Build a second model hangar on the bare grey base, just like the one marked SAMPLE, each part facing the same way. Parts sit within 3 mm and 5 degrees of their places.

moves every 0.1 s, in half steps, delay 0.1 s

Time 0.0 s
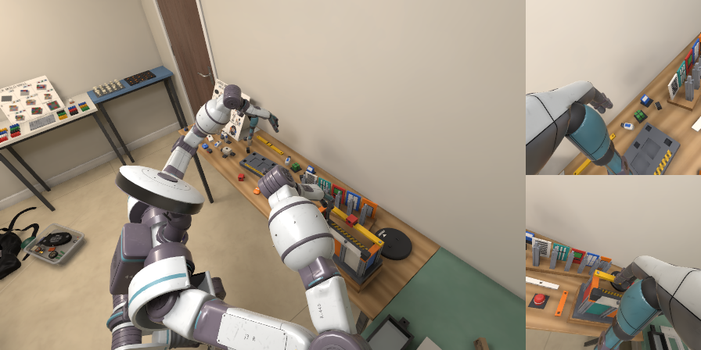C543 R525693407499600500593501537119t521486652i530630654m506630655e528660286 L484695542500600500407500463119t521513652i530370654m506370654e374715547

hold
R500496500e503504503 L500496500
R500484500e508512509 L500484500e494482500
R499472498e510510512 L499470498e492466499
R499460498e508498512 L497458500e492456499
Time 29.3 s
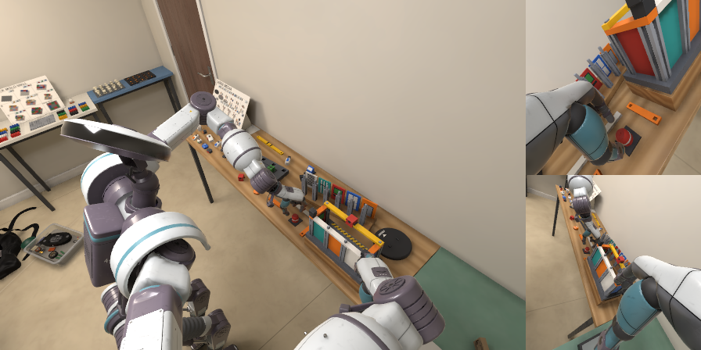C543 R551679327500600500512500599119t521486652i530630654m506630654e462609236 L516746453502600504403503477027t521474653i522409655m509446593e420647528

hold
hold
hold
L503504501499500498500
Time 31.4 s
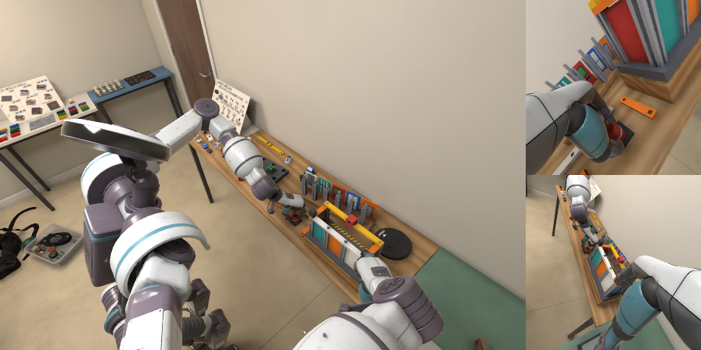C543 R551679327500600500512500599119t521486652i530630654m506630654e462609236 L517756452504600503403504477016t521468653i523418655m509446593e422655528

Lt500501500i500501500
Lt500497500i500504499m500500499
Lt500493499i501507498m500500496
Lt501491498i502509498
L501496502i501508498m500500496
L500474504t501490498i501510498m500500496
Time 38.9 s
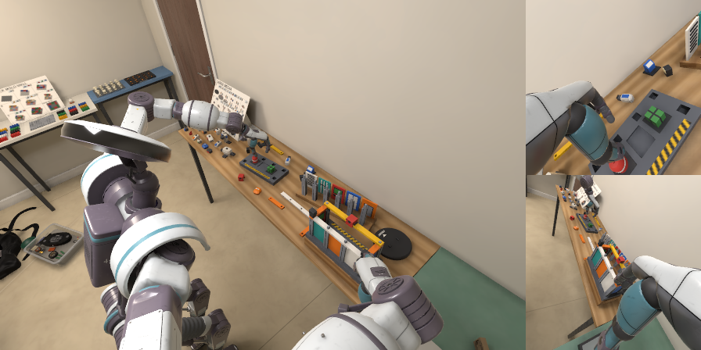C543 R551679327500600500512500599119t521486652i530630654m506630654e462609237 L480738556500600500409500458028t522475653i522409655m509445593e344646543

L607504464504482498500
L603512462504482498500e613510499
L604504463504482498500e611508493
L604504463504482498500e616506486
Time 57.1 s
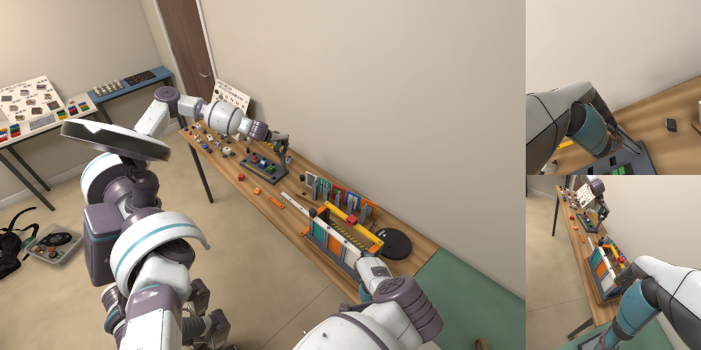C543 R551679327500600500512500599119t521486652i530630654m506630654e462609236 L506725537506600508436510424005t522461653i524426655m509444581e378643543

L502518499
L502516499503500501500
L499512498
hold
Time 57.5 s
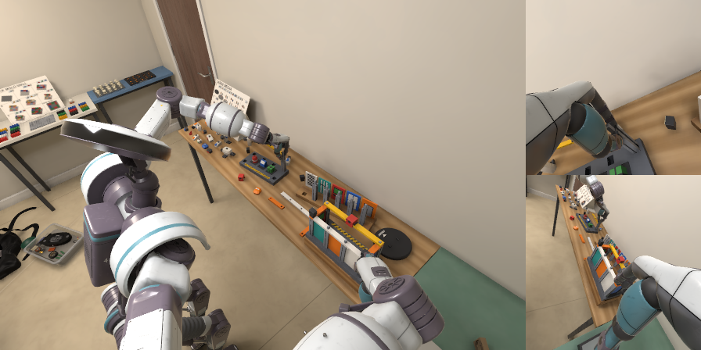C543 R551679327500600500512500599119t521486652i530630654m506630654e462609236 L507729536504599509435510424005t522461653i524426655m509444581e380643542

Li500507498
hold
L500502500t501495499i501505499
Lt500498500i500502500
Lt500501500i501500500
Li500499500
Lt500501500
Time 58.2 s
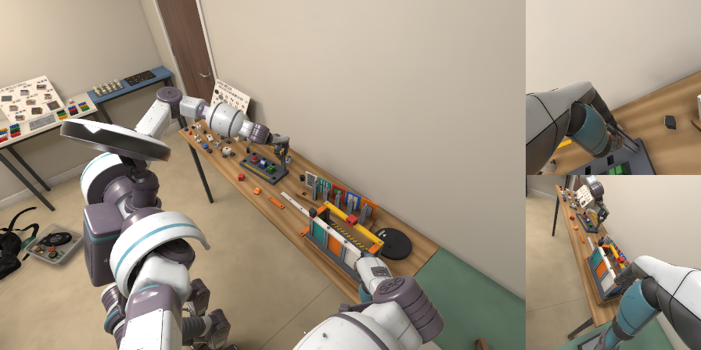C543 R551679327500600500512500599119t521486652i530630654m506630654e462609236 L507729536505599509435510424007t522462653i524425655m509444581e380643543

Lt500501500i500499500
Lt500503500i499497500
Lt500507500i499491499m500500502
Lm500499505
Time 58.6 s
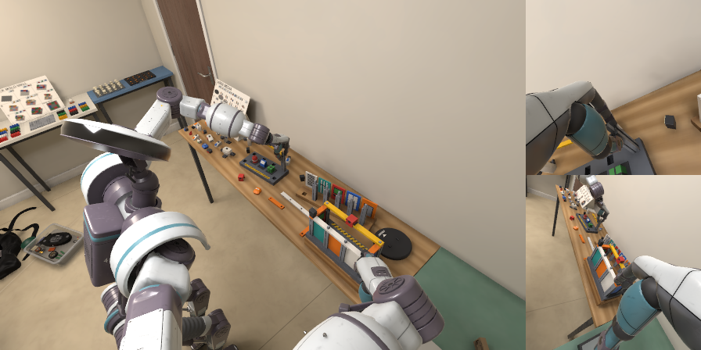C543 R551679327500600500512500599119t521486652i530630654m506630654e462609236 L507729536504599509435510424010t521464653i524422655m509444581e380644543

Lm500501508
Lt500501500m499500507
Lm499501506
L500496500
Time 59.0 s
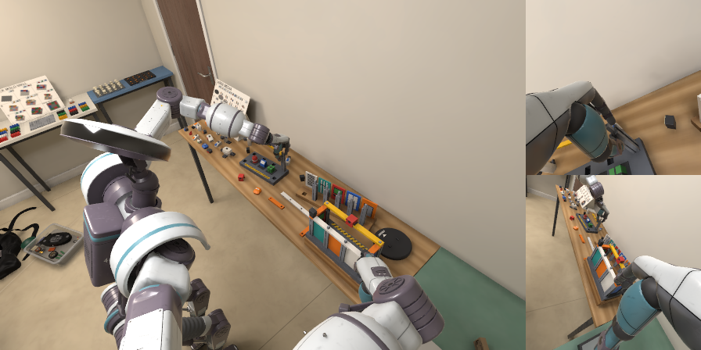C543 R551679327500600500512500599119t521486652i530630654m506630654e462609236 L507729536504599509435510424019t521469653i523415654m508445590e380643542

L500474500
L504452494m500500501
L520450470e519472494
L537464440498498501500m500500501e553478488
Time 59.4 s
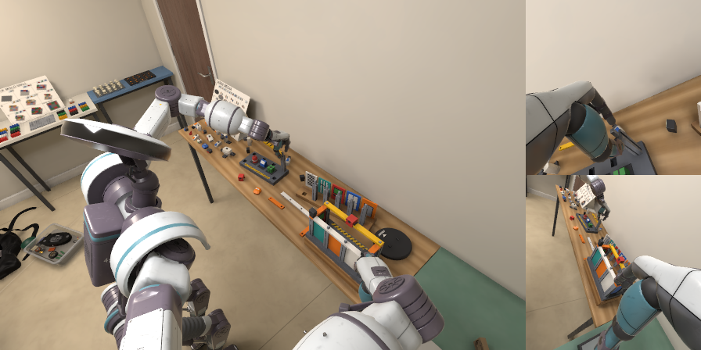C543 R551679328500600500512500599119t521486652i530630654m506630654e462609236 L507723536505599509436510424019t521469653i523415654m508446592e379642542

L551480421e573484481
L556494412497498503500e584492478
L560492413498496501500e590488472
L551512412497496503500e588508472
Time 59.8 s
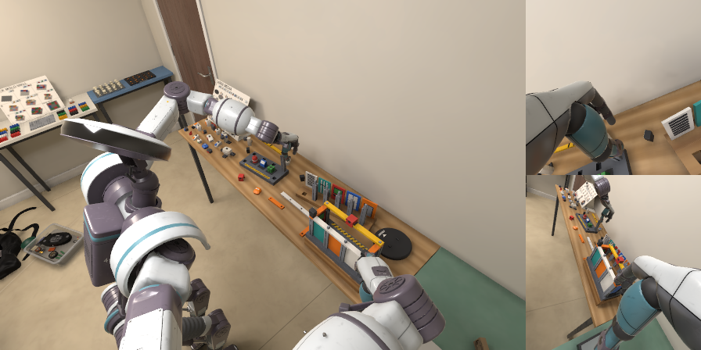C543 R551679327500600500512500599119t521486652i530630654m506630654e462608236 L518719518504600507437508423019t521469653i523415654m508446593e392637539

L559488415e585490465
L550510410497498503500e585506465
L558494414498496501500e585496459
L553510411e584508457
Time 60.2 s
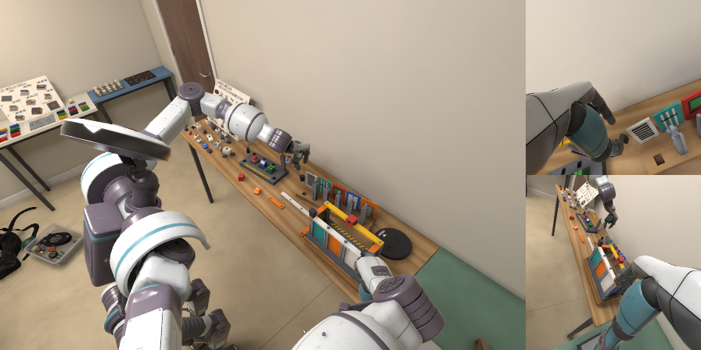C543 R551679327500600500512500599119t521486652i530630654m506630654e462609237 L531719497502600506439506421019t521469653i523415654m508446593e416638530

L558496413497498499500e580498452
L548512420496498502500e572512455
L535522445e553516466
L518536470
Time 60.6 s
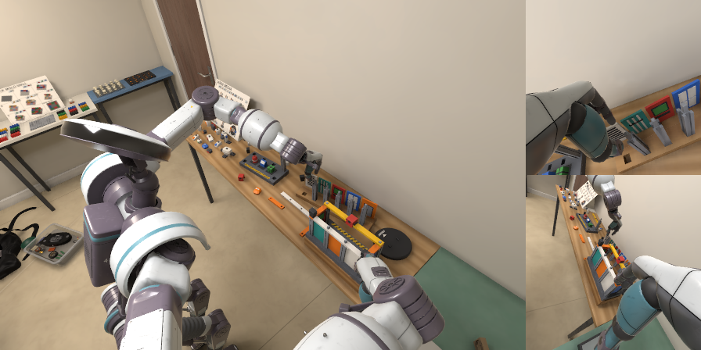C543 R551679327500600500512500599119t521486652i530630654m506630654e462609236 L541719482502600504440505420019t521469653i523415654m508446593e428638522

L507526491
hold
L498500501
hold
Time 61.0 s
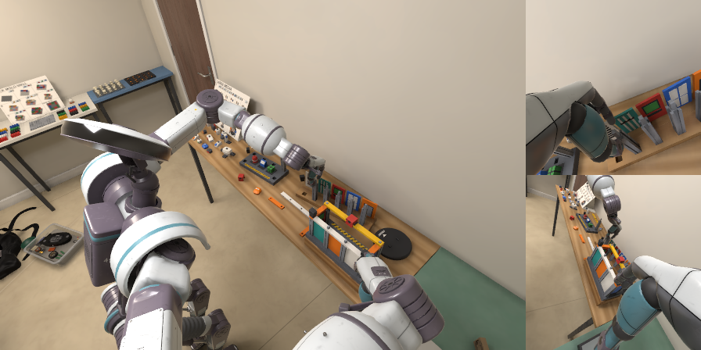C543 R551679328500600500512500599119t521486652i530630654m506630654e462609236 L543724480502600504440505420019t521469653i523415654m508446593e432641520

hold
hold
L501514502500498500500
L501528502
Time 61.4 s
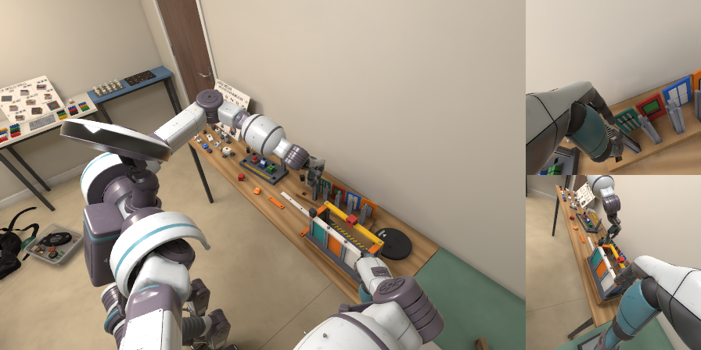C543 R551679327500600500512500599119t521486652i530630654m506630654e462609236 L543724480502600504440505420019t521469653i523415654m508446593e432641520

L500536500
L500530500
L500520500e504506498
hold
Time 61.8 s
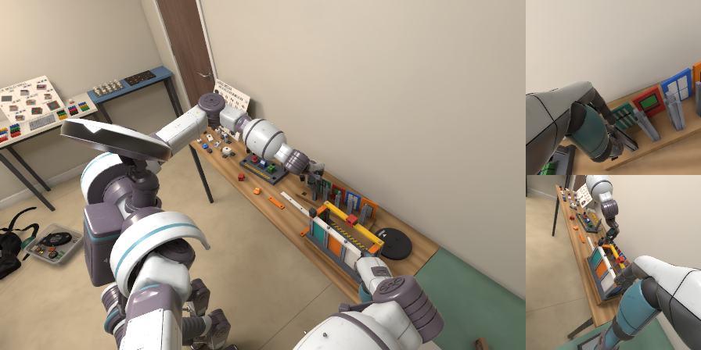C543 R551679327500600500512500599119t521486652i530630654m506630654e462609236 L543731480502600504441505420019t521469653i523415654m508446593e433646519

hold
hold
Lt500498500
Lt500494500i500503501
Li500503500
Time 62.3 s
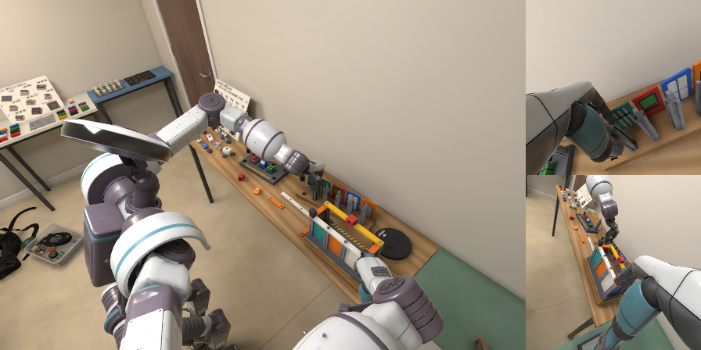C543 R551679327500600500512500599119t521486652i530630654m506630654e462609236 L543731480502600504440505420018t521469653i523415654m508446593e433645519

Lt500495500i500505500
Lt500496500i500506500
Lt500496500
Lt500496500i501505500
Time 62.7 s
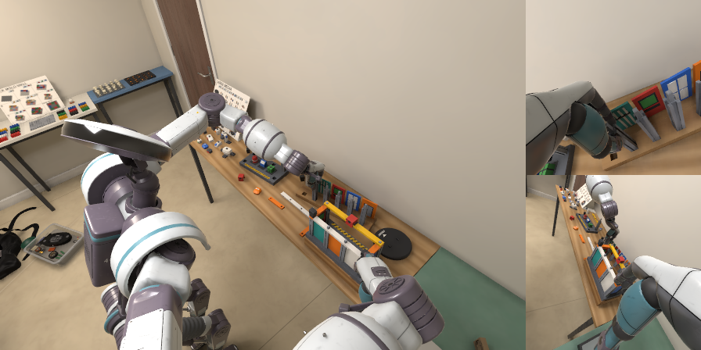C543 R551679327500600500512500599119t521486652i530630654m506630654e462609236 L543731480502600504440505420008t522462653i523421655m508446593e433645519

Lt500495500i501506500
Lt500499499i500503499
Lt500494498i500506498m500500498
Lt501490497i502510497m500501496
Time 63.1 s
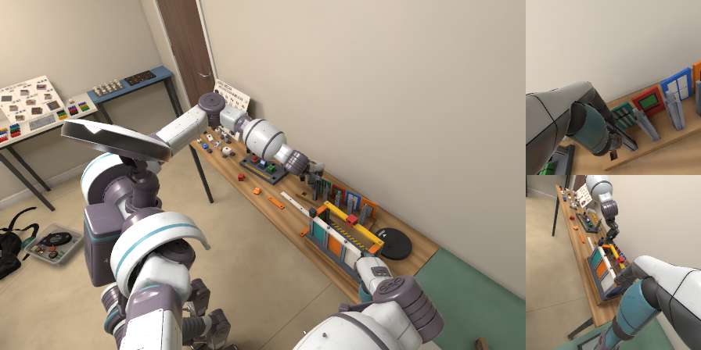C543 R551679327500600500512500599119t521486652i530630654m506630654e462609236 L543731480502600504440505420005t521460654i524424655m508446593e433645519

Lt501488497i502511497
L500496500t501488497i502511497m500500496
L500474500m500500496
L498448501m500500496
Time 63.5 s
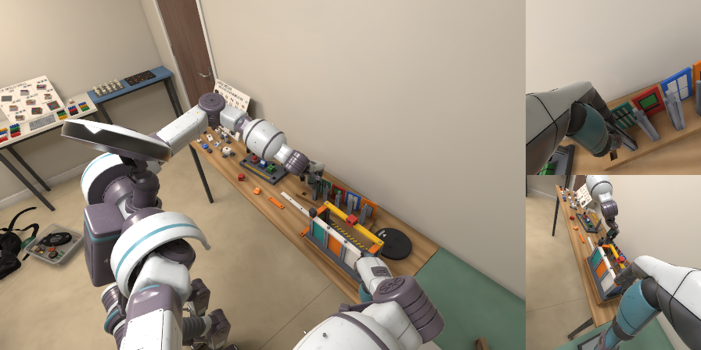C543 R551679327500600500512500599119t521486652i530630654m506630654e462609236 L543730480502600504440505420003t522459653i524425655m508446588e433644520

L491430510m500500496e482458508
L482426523e468452516
L469430544m500500496e449460529
L457444562e435470537
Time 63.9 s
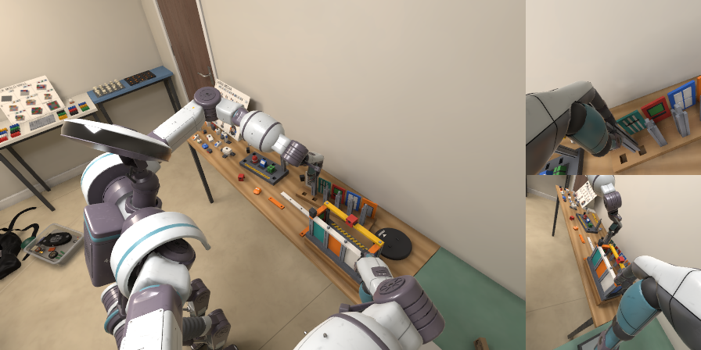C543 R551679327500600500512500599119t521486652i530630654m506630654e462609236 L541718482503600504441505420003t522459653i524425655m508446584e429638521

L448452575498502501500m500499497e421476543
L445456579e417476540
L443458579501502502500m500499498e415482539
L445452579e414480533
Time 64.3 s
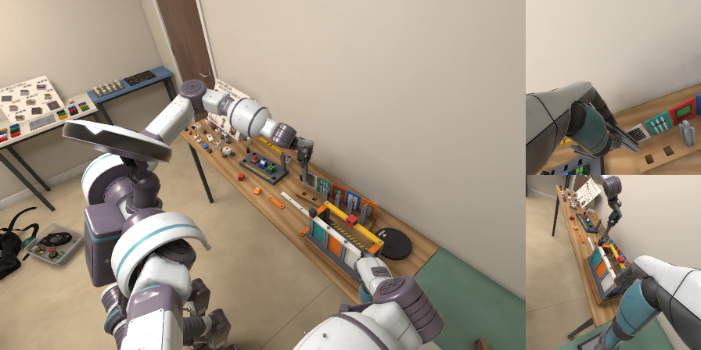C543 R551679328500600500512500599119t521486652i530630654m506630654e462609236 L529706499502600504440505420004t522459653i524425655m508445580e409631532

L442462578499502503500e413488531
L445458579498502501500e412488528
L445456579500502500500e410486524
L443456579e415492520
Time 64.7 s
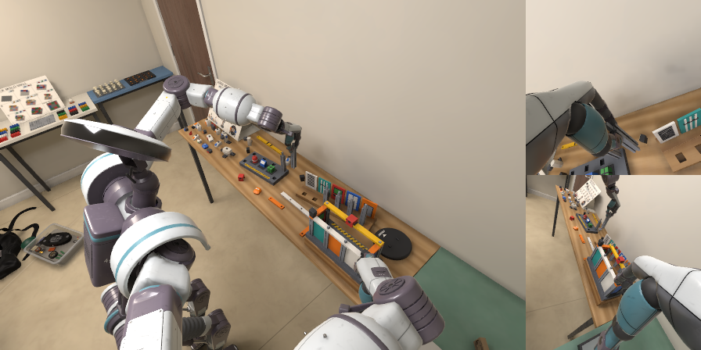C543 R551679327500600500512500599119t521486652i530630654m506630654e462609236 L517696516502600504438504421004t522459653i524425655m508445579e390628538

L443458579e419494515
L445460579498502501500e418492512
L445464579
L445476579501502502500
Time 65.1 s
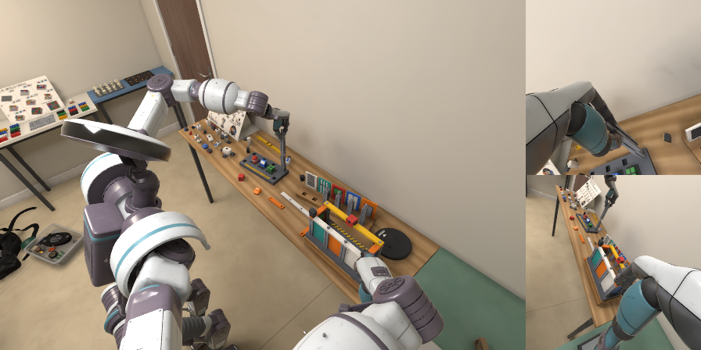C543 R551679327500600500512500599119t521486652i530630654m506630654e462609236 L504688533502600503437504422004t522459653i524425655m508445579e372627541

L448502575
L454532566t502488497e444522507
L468562547500500500500e461526506
L484576524e481532506
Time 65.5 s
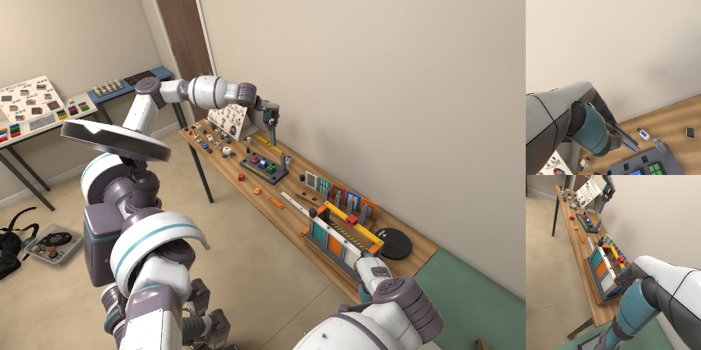C543 R551679327500600500512500599119t521486652i530630654m506630654e462609236 L494690548501600504437504423004t522458653i524424655m508445579e360632543

L493590509e494538507
L499588503e502530505
L500586500e506532504
L500584500e504534505
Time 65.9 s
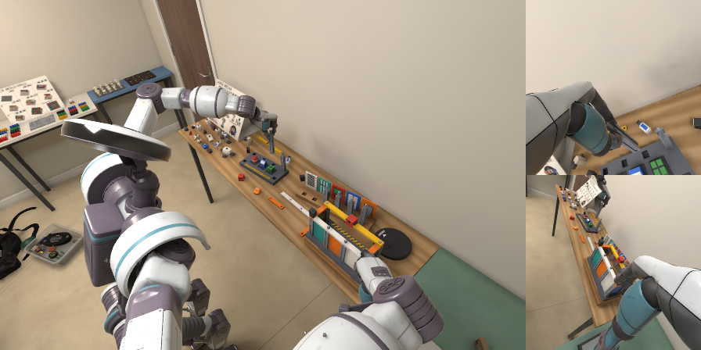C543 R551679327500600500512500599119t521486652i530630654m506630654e462609236 L493709550501600504436504423004t522458653i524424655m508445579e361639544

L498574501e508530503
L500560500e505520502
L500534500
L500510500
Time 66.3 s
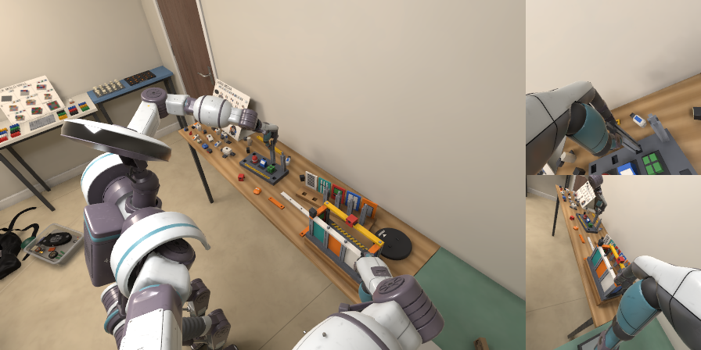C543 R551679327500600500512500599119t521486652i530630654m506630654e462609236 L492722550501600504437504423004t522458653i524424655m508445579e362644544

hold
hold
hold
hold
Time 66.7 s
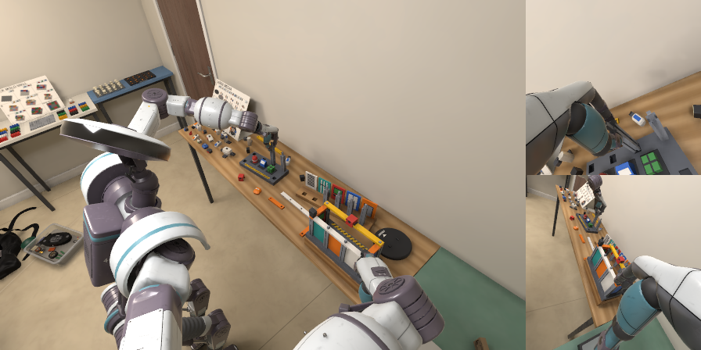C543 R551679327500600500512500599119t521486652i530630654m506630654e462609236 L492724550501600504437504423004t522458653i524424655m508445579e362644544

L499504498501502497500
L496508495503502497500
L495510498504502498500
L497508499
L500508500
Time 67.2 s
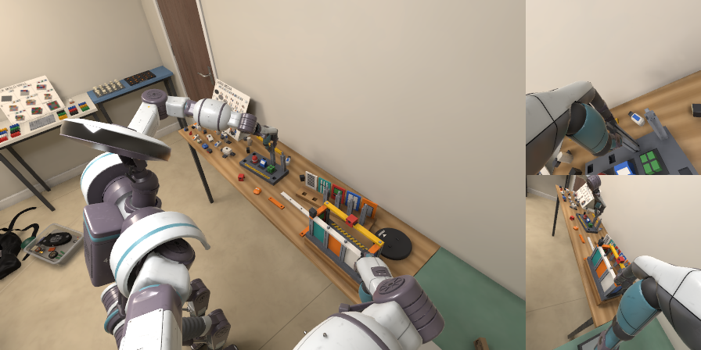C543 R551679327500600500512500599119t521486652i530630654m506630654e462609236 L492725550503600506436506424004t522458653i524424655m508445579e361645544

L500510500
hold
L500502500
hold
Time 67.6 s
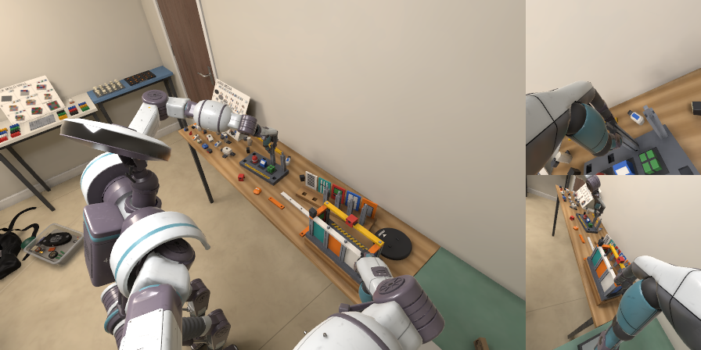C543 R551679327500600500512500599119t521486652i530630654m506630654e462609236 L492727550503600506436506424004t522458653i524424655m508445579e361646544

hold
L500506500
L500514500
L500518500
L501516502
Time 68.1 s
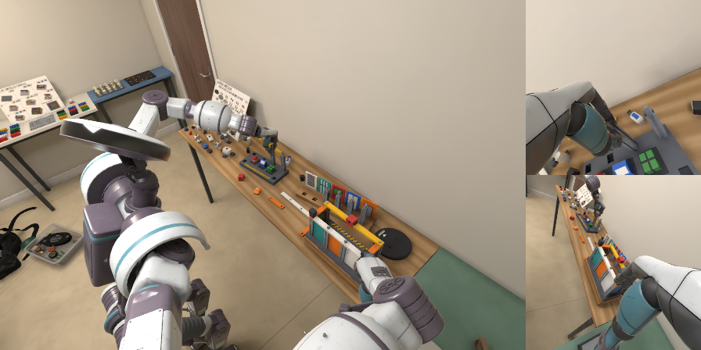C543 R551679327500600500512500599119t521486652i530630654m506630654e462609236 L492728550503600506436506424004t522458653i524424655m508445579e361647544

L501510502
hold
hold
Lt501494498i500506498
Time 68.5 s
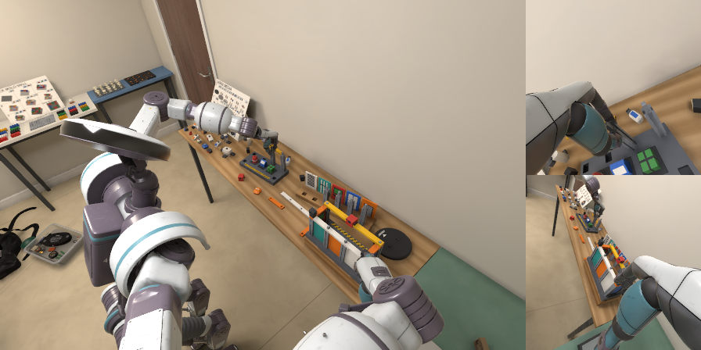C543 R551679327500600500512500599119t521486652i530630654m506630654e462609236 L492730550503600506436506424004t522458653i524424655m508445579e362648544

Lt500501500i500501500
Li500499500
hold
Lt500501500i500499500
Li500499500
Lt500505500i499495500m500500501
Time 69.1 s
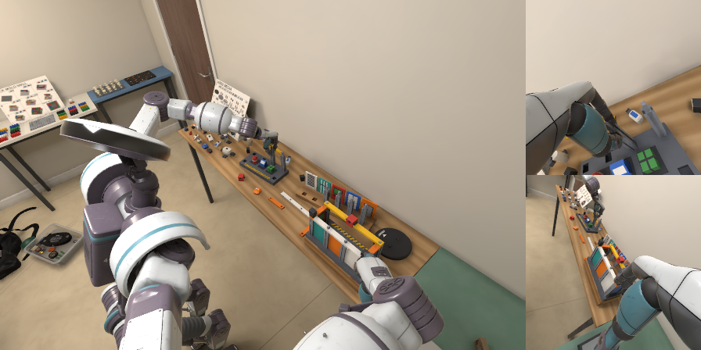C543 R551679327500600500512500599119t521486652i530630654m506630654e462609236 L492731550503600506436506424007t522461653i524422655m508445579e362648544

Lt500509500i499492500m500500502
Lt500507500i499494500m500501509
Lm500501506
Lm500500504
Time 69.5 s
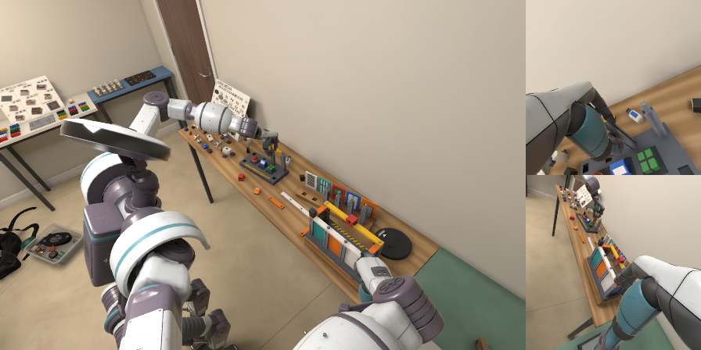C543 R551679327500600500512500599119t521486652i530630654m506630654e462609236 L492731550503600506436506424018t521468653i523415655m508446586e362648544

Lm500500503
hold
Lm500500503
L500486500m500500503
L499460498e493476499
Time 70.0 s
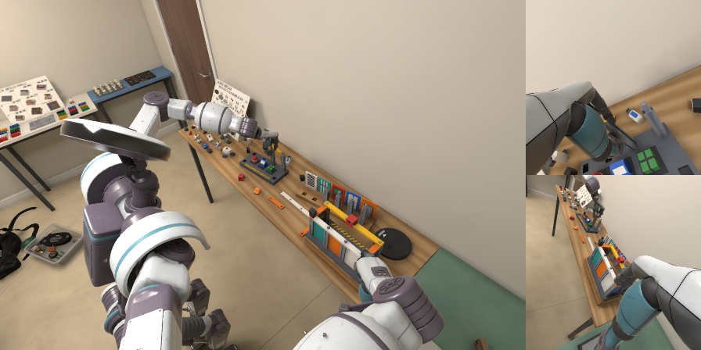C543 R551679327500600500512500599119t521486652i530630654m506630654e462609236 L492730550503600506436506424018t521469653i523415655m509446589e362648544

L510438487m500500503
L523432468
L541448445
L556476428499498503500e574482494
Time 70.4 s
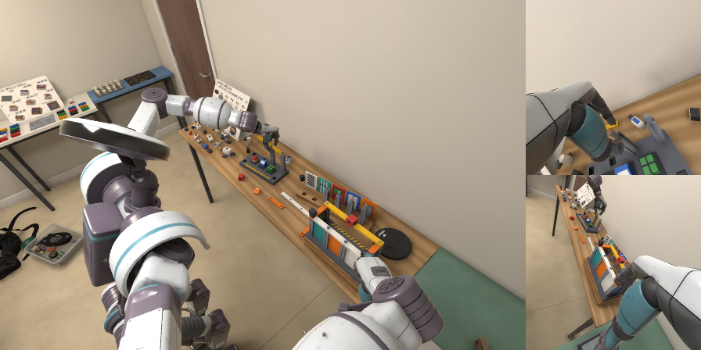C543 R551679327500600500512500599119t521486652i530630654m506630654e462608236 L495718546503600506436507424018t521469653i523415655m509446592e365642544

L565496419e586482491
L568502416500498500500e590488487
L567498414m500500501e595496483
L565506413498498501500e594502481
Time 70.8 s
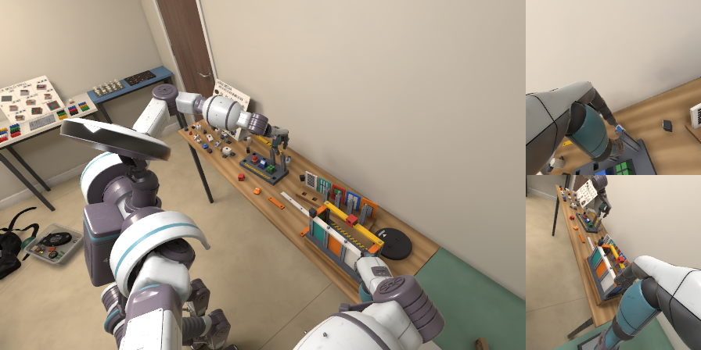C543 R551679327500600500512500599119t521486652i530630654m506630654e462608236 L509716528503600506437506423018t521469653i523415655m509446592e385639541

L563504414e594498474
L568496416500498500500e594494470
L567502414e598498464
L565512413e593510464
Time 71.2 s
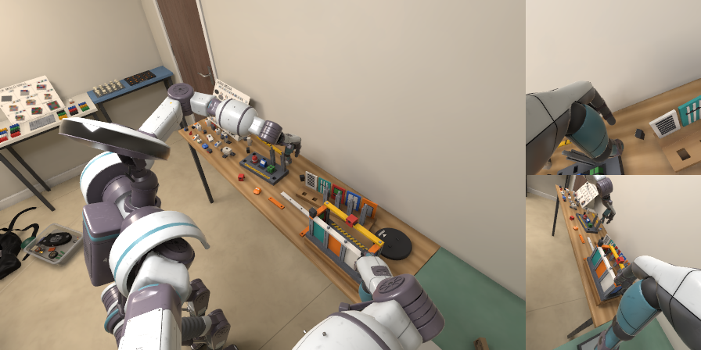C543 R551678327500600500512500599119t521486652i530630654m506630654e462608236 L522716512503600505438506422018t521469653i523415655m509446593e400639537

L568496416501498497500e589502459
L563508414500498500500e589506455
L565500415500498500500e589500448
L565502415e585504445
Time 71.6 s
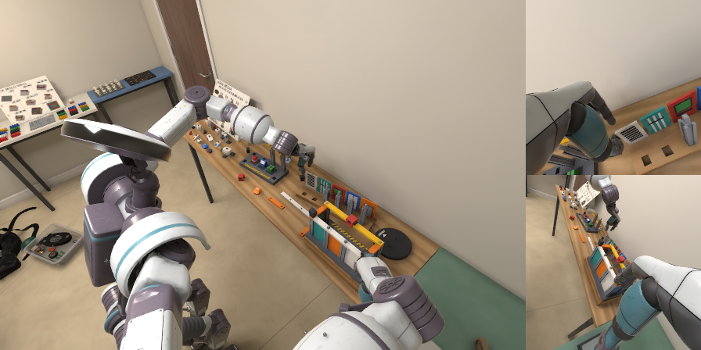C543 R551679327500600500512500599119t521486652i530630654m506630654e462609236 L535717494502600505439505421018t521469653i523415655m509446593e420640528

L565504415500498500500e582508443
L564508417e580512439
L552516434e563512449
L532532458e538520468
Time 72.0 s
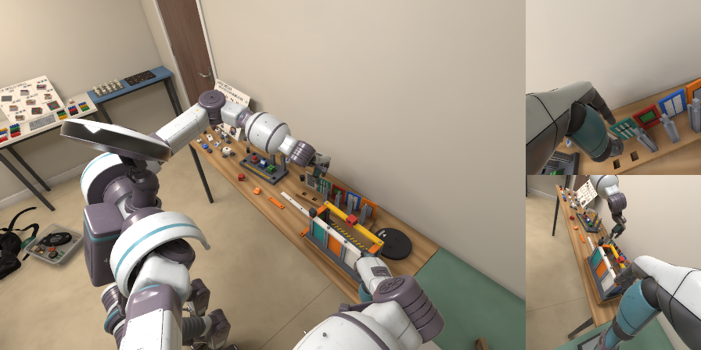C543 R551679327500600500512500599119t521486652i530630654m506630654e462609236 L549718475502600504440504420018t521469653i523415655m509446593e438642515

L514532481e518520486
L504518494499498498500e507512495
hold
hold
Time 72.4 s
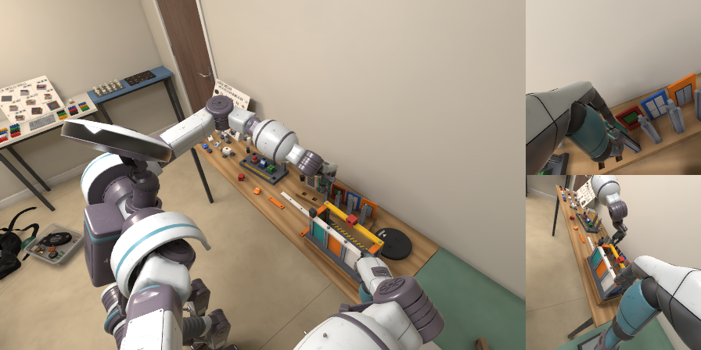C543 R551679328500600500512500599119t521486652i530630654m506630654e462609236 L554724469502600504441505420018t521469653i523415655m509446593e444645510

hold
L501516502
L501530502
L499536503
